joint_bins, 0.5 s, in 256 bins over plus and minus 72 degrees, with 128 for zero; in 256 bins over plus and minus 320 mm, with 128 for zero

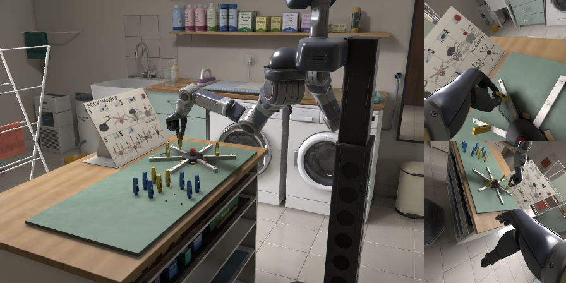R joints 106 43 -50 111 86 -116 -53, 270 -402 172, 0 0 -100, 71 71 0, 96, tips 15 -12 123, 21 106 124, 4 106 125, -13 107 122, -28 104 102. L joints -46 61 47 54 -29 -66 -19, 629 -86 98, -1 0 -100, -89 45 1, 3, tips 15 -34 124, 16 -58 126, 6 -45 64, -10 -42 57, -22 -41 52. Torso joints 614. Base. Camera -248 1390 603, 42 -86 -30, -90 -43 -1

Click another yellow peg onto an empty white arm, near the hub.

128 128 128 128 128 128 128 255 128 128 128 128 128 128 128 128 128 128 128 128 128 128 128 126 124 129 132 131 131 127 0 128 128 128 128 128 128 128 128 128 128 128 128 128 128 128 128 128 128 128
